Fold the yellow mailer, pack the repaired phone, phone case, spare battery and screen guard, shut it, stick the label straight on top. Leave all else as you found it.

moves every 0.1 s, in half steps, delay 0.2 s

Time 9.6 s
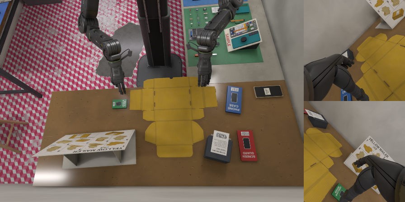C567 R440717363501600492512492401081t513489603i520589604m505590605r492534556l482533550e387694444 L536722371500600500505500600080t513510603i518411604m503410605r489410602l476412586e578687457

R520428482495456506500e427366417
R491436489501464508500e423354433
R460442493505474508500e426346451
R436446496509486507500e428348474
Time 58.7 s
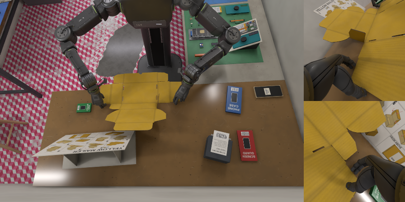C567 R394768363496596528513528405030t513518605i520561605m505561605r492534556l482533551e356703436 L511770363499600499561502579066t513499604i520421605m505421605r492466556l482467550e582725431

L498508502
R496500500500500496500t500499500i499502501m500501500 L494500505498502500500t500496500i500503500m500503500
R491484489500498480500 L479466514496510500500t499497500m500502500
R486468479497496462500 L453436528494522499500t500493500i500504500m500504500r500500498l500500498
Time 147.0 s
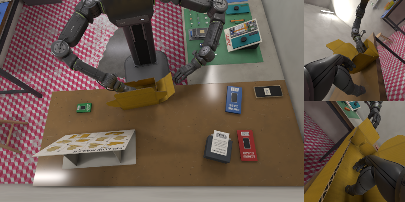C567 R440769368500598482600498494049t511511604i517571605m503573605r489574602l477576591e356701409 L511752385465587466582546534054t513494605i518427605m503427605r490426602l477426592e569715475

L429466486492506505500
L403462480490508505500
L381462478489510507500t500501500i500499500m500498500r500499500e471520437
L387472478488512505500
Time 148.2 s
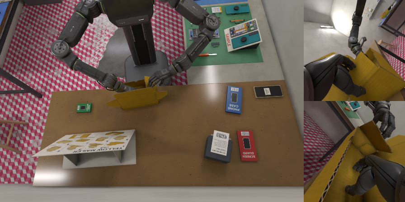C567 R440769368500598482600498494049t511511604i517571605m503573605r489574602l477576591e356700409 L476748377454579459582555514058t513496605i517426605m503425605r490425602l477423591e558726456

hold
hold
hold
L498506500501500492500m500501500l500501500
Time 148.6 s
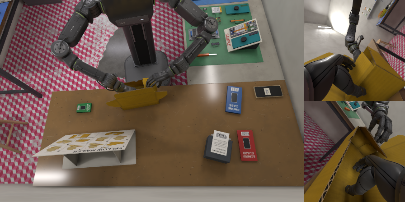C567 R440769368500598482600498494049t511511604i517571605m503573605r489574602l477576591e356700409 L473751376456579458583553513061t513497605i518422605m503424605r490425602l477423591e556728455

L500512502503500486500i500501500r500502500l500502501
L502516502504500482500t500488500i500507501m500504500
L504516502504500478500t501473497i500516500m500507499r500503500l500501500
L500514500504500472500t503461491i500524499m500511499l500501500e502468476
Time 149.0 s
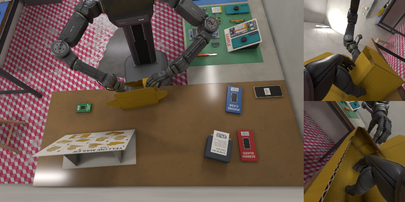C567 R440769368500598482600498494049t511511604i517572605m503573605r489574602l477576591e356700409 L473752376459581459586550513061t513497605i517421605m503425605r490425602l477426592e556727454

L496512500505500464500t503462486i500525496m500513498r500506500l500505500e499460466
L490510499505502460500t503472490i500517497e492460459
L486508499506502458500t501483494i500509498m500507499r500505500l499503500
L488510499506500458500t500499500i500499500m500498501r500499500l500499500
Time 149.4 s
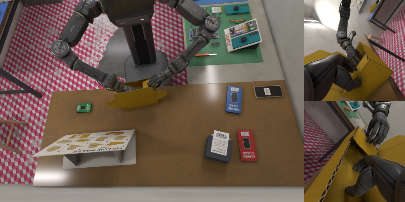C567 R440769367501598482600498494051t510507605i517568605m503573605r489574602l477576591e356701409 L475755376473588461593535515021t513474603i517442604m503438604r490430603l477429592e556722451

L490516499506500458500t500503501i500498501m500496501
L494522499506500458500t500504501i500496501m500495501r500497500l501498500
L496524498505500460500t500501501i500500501r500499500l501500500
L502524498505498470500t500501500i500501500r500499500l500499500
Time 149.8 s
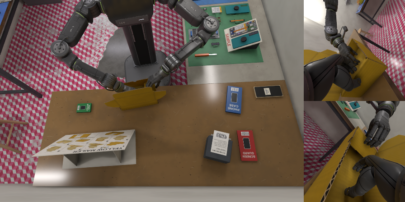C567 R440769368501598482600498494053t510506604i517570605m503573605r489574602l477576591e356701409 L474757376493593464598513515024t513475603i517439605m503438604r490431603l477429592e554717444

L504522500501498484500t499504501i501500500m500501501r500503500l499501500
L508520501500500498500m500503501r500509500l499507500
L508518501500500504500t500500501m500504501r500505500l500504500
L506516501500500498500t500497500i500501500m500499500r500506500l500503500
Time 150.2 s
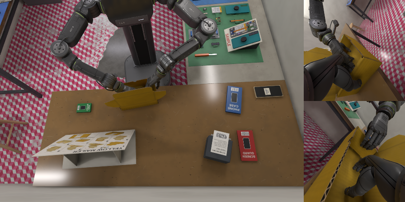C567 R440769367501598482600498494053t510507605i517570605m503573605r489574602l477576591e356700409 L474760376508594466599498516029t513478604i517436605m503437605r490432603l477430592e551716440

L502516500503500488500m500499500r500506500l500503500
L500514500504500480500t500497500
L498512500504500478500t500497500i500501500r500506500l500503500
L502508500501500490500r500501499l500504500
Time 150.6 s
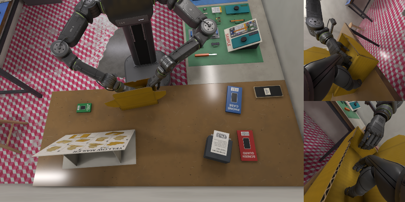C567 R440769367501598482600498494053t510506605i517570605m503573605r489574602l477576591e356701409 L475763376510594467599495516028t513477604i517435606m503437605r490440603l477435592e551717440

L506502501499500506500t500498500
L510500501498500520500t500497500l500504500
L512498503496500528500l500505500
L512498503495500534500t500497500i500501500r501500500l500505500
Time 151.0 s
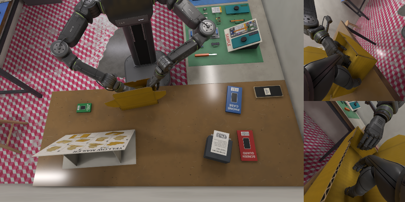C567 R440769367501598482600498494053t510507604i517571605m503573605r489574602l477576591e356700409 L475763376513594467598491515026t513474604i517434606m503436605r489440602l477440592e549716438

L512496503495500536500t500497500r500501500l500506500
L510496501496500528500r500501500l500502500
Lt500497500r500501500
Ll501502499
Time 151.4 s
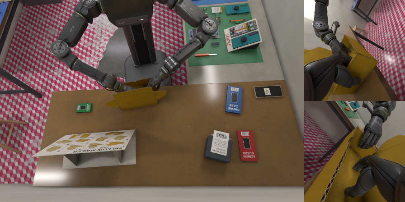C567 R440769367501598482600498494053t510507604i517570605m503573605r489574602l477576591e356700409 L476763376496594465598509515023t513470604i517434606m503436606r489438602l476444593e553719444

Lt500497500
Lt499497500
L504498500t500494497i500505499m500503499r500502499l500497500
Lt503477489i500515497m500509498r500505499
Lt506465476i500524493m501513496r500507498l500499500
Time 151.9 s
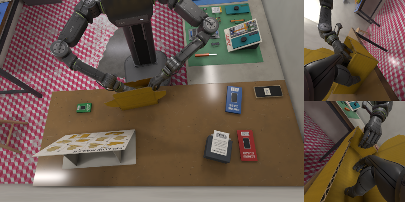C567 R440769367501598482600498494053t510507604i517570605m503573605r489574602l477576591e356700409 L476763376493593464598513515020t513468605i517434606m503436606r490438603l477442592e554720446

Lt506463473i500525492m501515495r500508498
Lt506464474i499525492l500503499
hold
Lr501508498l500501500
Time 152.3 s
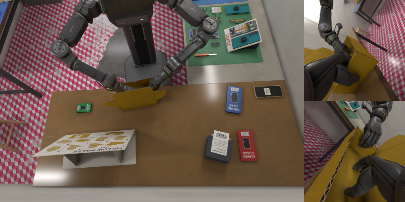C567 R440769367501598482600498494053t510506605i517570605m503573605r489574602l477576591e356700409 L476763376492593464598514515014t513464603i518437605m504437605r489438602l477440592e554720446

Ll500499500
hold
L500500500501498494500t503480489i500513497m500507498r500504499
L494502499504498482500t499500500i500501500m500501500r499500500l500501500
L490504499505498470500t500501500i500499500m500499500r500499500l500499500
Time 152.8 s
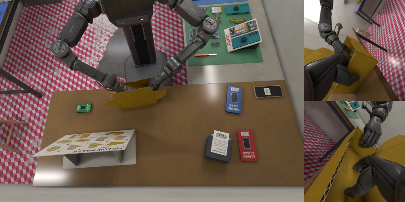C567 R440769367501598482600498494053t510506605i517570605m503573605r489574602l477576591e356700409 L476763376492593464598514514014t513464603i517437605m504437605r490439602l477440592e554720446

L488506499505500462500t500501500i500499500m500498500r500498500e470480453
L488508497505500460500t500500499i500498500m500498500r500497500l500497500e464476449
L486508497506500458500t500501499i500498500m500497500r500497500l500497500e458480448
L490506497505498468500t500503500i501500500m500505500r500505500l500505500
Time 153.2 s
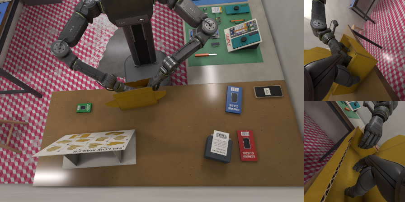C567 R440769368501598482600498494053t510506605i517570605m503573605r489574602l477576591e356701409 L476763376505594466599501515019t513468604i517435605m504436605r489438602l477439592e552718442

L496502500501498484500t500503501i501500500m500505500r500505500
L502498500500500500500t500503500m499500500r500503500l500502500
L504498500499500508500t502484494i500509499m500502499l500495500
L506496501499500514500t504472487i500516497m500507497r500499500l500495500
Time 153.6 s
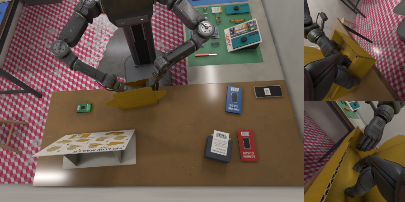C567 R440769367501598482600498494053t510506604i517570605m503573605r489574602l477576591e356701409 L475764376522592469597482515025t512473604i517433605m503436606r489440602l477442592e547715435

L508496501496500520500t503477490i500514498
L506494503496500524500t502478490i500515498m500507498
L506494503496500526500t502478489i499515497m500508498r500501500
L508492503495500530500t502477489i499516497l500501500
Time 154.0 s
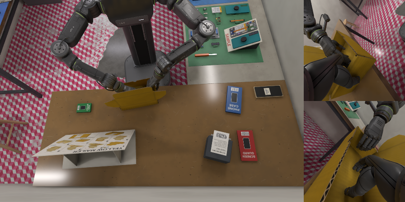C567 R440769367501598482600498494053t510506605i517570605m503573605r489574602l477576591e356701409 L475764376516593468598488515019t513468603i518435605m503437605r489439602l477438592e549716438

L510492503495500534500t503476488i499517496m501509498r500502500
L510492503495500532500t503475487i499517496m501509498r501505499l500502500
Lt503475486i499518495m501510497r501506498
Lt503475486i500518495m500511497r501506498l500502500
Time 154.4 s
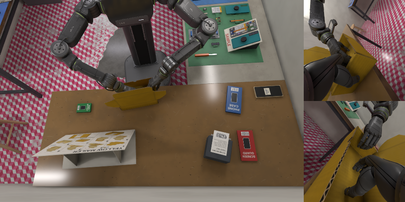C567 R440769367501598482600498494053t510506605i517570605m503573605r489574602l477576591e356701409 L476764376499594465599507515015t513465603i518437605m503438605r489439602l477438592e554719445

Lt503474485i500517495m500511497r500506499
L500494500t503474484i500516495r500505499l500502500
Lt503473483i499515495m500509497r500505499l500502500
Lt503473483r500505499l500502500
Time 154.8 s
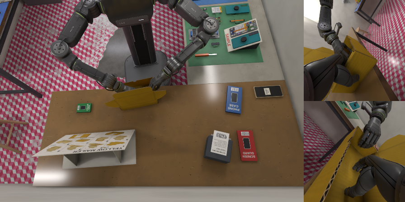C567 R440769367502598482600497494053t510506605i517570605m503573605r489574602l477576591e356701409 L477763376493593464598513515008t514463602i518443604m504442604r490442602l477440592e554719446

Lt503472482i499514496m500508498l500502500
L498494500498500500500t504471481r500505499
L496496496488498495500t503476486i500511497m500506498
L495498492479498488500t501483492i500506498m500504499r500504499
L493500487471496483500t500487494i500504499m500503499l501501500
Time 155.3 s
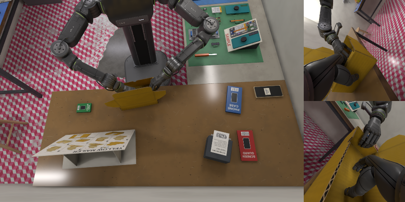C567 R440769367501598482600497494053t510506605i517570605m503573605r489574602l477576591e356701409 L477763376493593464598513515004t513461602i517446604m503445604r490444602l477442592e554719446

L491502487468496481500t499490495i500502499m500502499r500503499
L491504487468496481500t499491497i499500500m500501500
L491504487466498481500t499493497i500499500m500500499r500502500
L491506485466498479500t499493498i500498501m500499500l499500500
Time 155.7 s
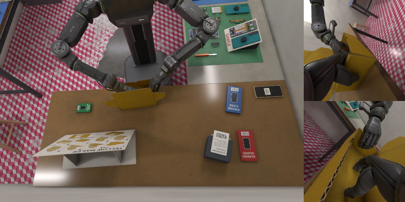C567 R440769367501598482600498494055t510505604i517572605m503573605r489574602l477576591e356701409 L476764374502587450599506515006t513463603i518446604m503445605r489444602l478442592e554720446

Rt503503500i501500500 L491508485468496481500t499494498
Rt503506500i501499500m500499500 L491510487477496486500t499495498i500501500
Rt503507500i501498500 L495516494t501493497i500501499l500501500
Rt503506500i501499500 L496518496
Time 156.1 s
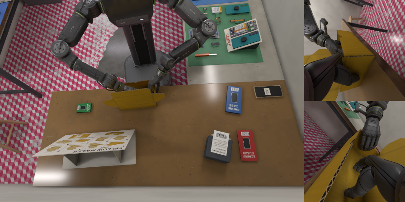C567 R440769367501598482600498494057t510504604i517572605m503573605r489574602l477576591e356701409 L476764371512576436599498516009t512465604i518444605m503443605r489444602l477442592e552723446

Rt503505500 L496522500
Rt503504500 L496526500t502493498
Rt503503501i501499501 L498530500
L498534498i500499501
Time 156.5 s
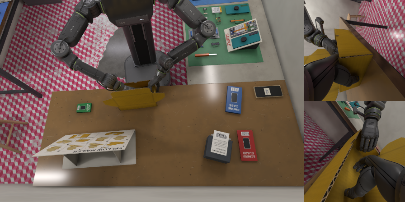C567 R440769368501598482600498494056t510504604i517573605m503573605r489574602l477576591e356701409 L476765370514573433598497517009t511466604i518445604m503443605r489445602l477443592e551726446

Ri501500501 L500536498
Rt503502500m500501500
hold
Rt503503500i501499500 L504532496t503494498i500501500m500501500
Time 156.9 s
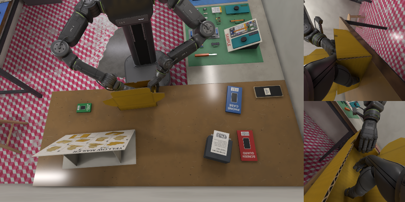C567 R440769368501598482600498494056t509505604i516573605m503573605r489574602l477576591e356701409 L475767371514575435598497517013t510469605i518444605m503443605r489446602l477443592e550726446

L504534496t503501499
L504534496t503506500m500502501r500499500
Rt504502500 L506534497t503506500i500501501
hold
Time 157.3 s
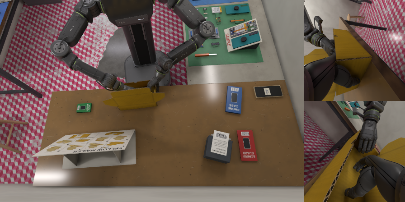C567 R440769368501598482600498494056t509505604i516574605m503573605r489574602l477576591e356701409 L474767371514576436598497517015t510472605i518444605m503444605r489446602l477443592e550726445

Lt501503500i500501500
L508532495
Rt504501501i502499500
hold
Lt501499499
hold
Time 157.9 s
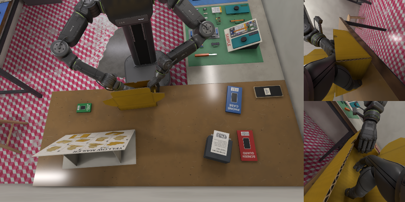C567 R440769368501598482600498494056t509505604i516574605m503573605r489574602l477576591e356701409 L474768371513576437598497517020t513478605i518446605m503446606r489445602l477443592e550726445

Lt500498500
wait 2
R494464497500504500500 L508520495
R486414497500506500500 L508506495
R476370498500510500500e458432518 L508494495t500499500
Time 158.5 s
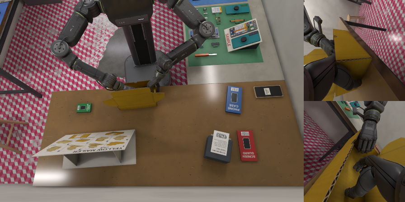C567 R440769368501598482600498494056t509505604i517574605m503573605r489574602l477576591e356701409 L474768371514576437598497517018t513477604i518446605m503446606r489445602l477443592e550726445

R461356511500510500500t500499500e449426532 L508484497490502499500i500502500m500504500r500502500l500503500
R437370533e431434550 L504484498498506498500t499500500i500505500m500506500r500504500l500505500
R413390555500506496500 L500488502506510497500m500506500r500504500l500505500e503472484
R393412573499506492500 L496494504514512497500i500505500m500502499r500505500l500505500
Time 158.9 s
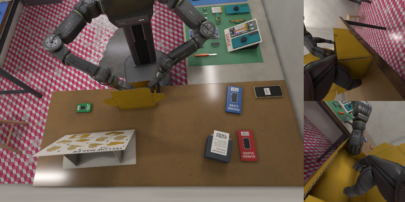C567 R435750368500598482599498488055t513506605i518573605m503573605r489574602l477576591e351692412 L475766370514575435599496517016t513476605i518447605m503448606r489446602l477445592e551726446

R385424580497508488500 L494498503518512498500i500505500m500500499r500505500l500505500
R382434584495510484500 L496502502514508497500i500505500r500505500l500505500
R382436586494510481500 L500500498i500505500r500505500l500505500
R382438588494512479500 L518500479502504498500t501495499i500502499m500501500r500505500
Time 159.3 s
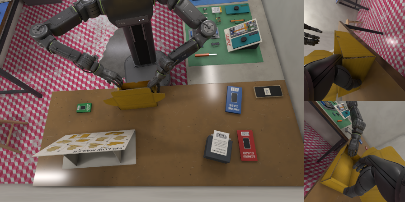C567 R418735378504598480599493485055t513505604i518573605m503573605r489574602l477576591e334686426 L475765370511579440599494510012t512476605i518453605m503451605r489452602l477451592e551721443

R388440585494512481500 L536500461500506500500t501487497i500505498m500503499
R420458561495508486500 L549500444500506500500t502480493i499509495m500505498r501502499
R459478535 L556500439500506500500t502481493i499510495r501504498
L558502437500506500500t502481493i499512495m500504499r501505498l500502500
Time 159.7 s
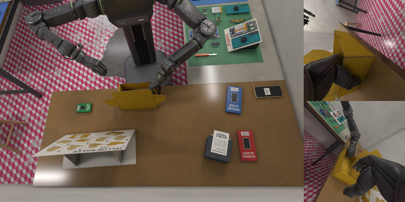C567 R399725391513596475596481479055t513505604i518573605m503573605r489574602l477576591e319690453 L477765366510581442600493507007t513473604i518455605m503452604r489455603l477455592e551719441

L558500435500506500500i499513495
L556500437500506500500t501483494
L553500440498506500500
L538500457498506500500
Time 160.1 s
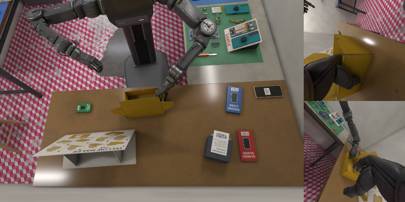C567 R396723394515595475595479478055t513505604i518573605m503573605r489574602l477576591e317692462 L487765356507581442600493503004t513472604i517454605m503454604r489456602l477457592e550716439

Lt501487496i501510496r500503499
Lt500496499i501504499m500501500r500501500
Lt500501500i500499500m500499500r500499500l500499500
Lt500501500i499499500m500498500l500498500
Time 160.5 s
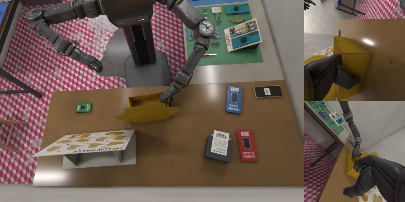C567 R396723394515596475595479478055t513505604i518573605m503573605r489574602l477576591e317692462 L492765349505581441600493500005t513472604i517454606m503455604r489457602l477457592e548716437

Lt500501500i499498500m500498500r500498500l500497500
Lt500502500i499498500m500497500r500497500l500497500
Lt500506500i499493499m500493500r500493500l499493500
Lt500511500i500485499m500488501r501488500l499487500
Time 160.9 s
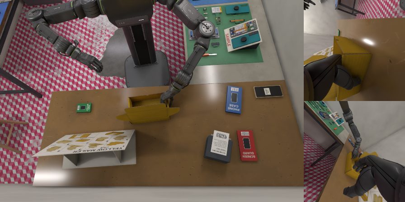C567 R396724394515596475595479478055t513505604i518573605m503573605r489574602l477576591e317692462 L493766349506581441600493500009t513474604i516452606m503452604r489455602l477455592e548717437

Lt500513501i501484500m500485501r500484500l499483500
Lt500508500i502489500
Lm500494500r500491500l501490500
hold
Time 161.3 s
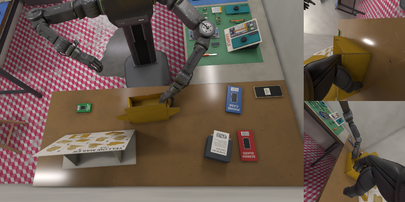C567 R396724394515596475595479478055t513505604i518573605m503573605r489574602l477576591e317692462 L493766349506580441600493500035t513485605i516437605m503439605r490440603l476440592e548717437

hold
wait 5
L502494502502500500500t500503500i500498500m500497500r500497500l500497500
L502464500516500503500t500508500i500492500m500491500r500492500l500492499
L502428500530498507500t500510500i500491500m500490500r500490500l500491499
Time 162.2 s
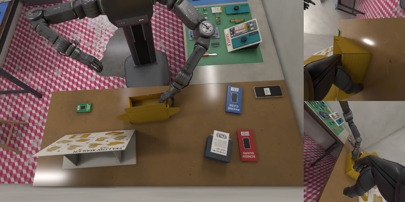C567 R396724394515596475595479478055t513505604i518573605m503573605r489574602l477576591e317692462 L493766349506580441600493500040t513487604i517434605m503435605r490434603l477433592e548717437

R500498502 L506396503539498509500i500493500
L511382511541498510500e489438469
L527380532531500509500e514438495
L542390550522500506500
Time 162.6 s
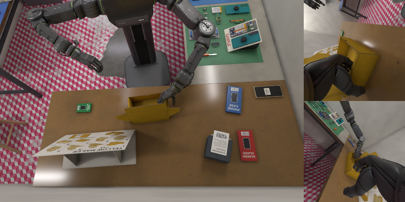C567 R396724394515596475595479478055t513505604i518573605m503573605r489574602l477576591e317692462 L493757349504587452600496500058t513496604i517426605m503425605r490425603l477423591e547712434

L540422546
L525458530
hold
hold
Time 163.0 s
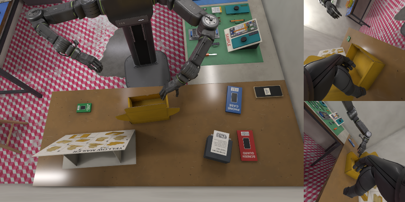C567 R396723394515596475595479478055t513505604i518573605m503573605r489574602l477576591e317692462 L498739355500594465600500500060t513497604i517425605m503424605r490424603l477423591e551703436

hold
hold
hold
hold
